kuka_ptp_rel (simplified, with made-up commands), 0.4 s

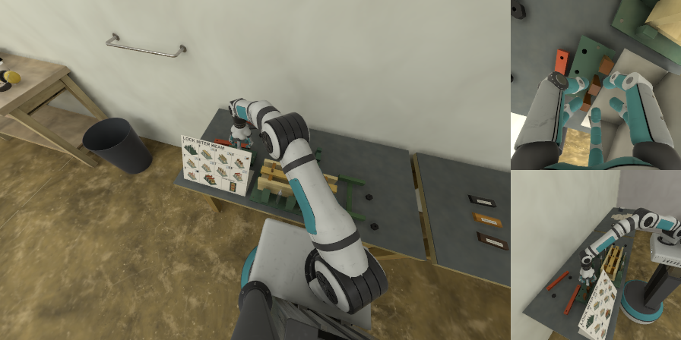R joints -41 63 60 0 57 -109, 583 459 175, 0 0 -100, -86 50 0, 48, tips 0 -32 147, 31 -10 146, 19 26 147, -19 26 147, -30 -10 147. Torso joints 820. Base. Camera 7 210 949, 48 14 -86, 29 -96 0

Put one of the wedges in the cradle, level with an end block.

PTP_REL {A1 -1.82, A2 5.10, A3 -5.57, A4 -0.48, A5 0.44, A6 -22.74}
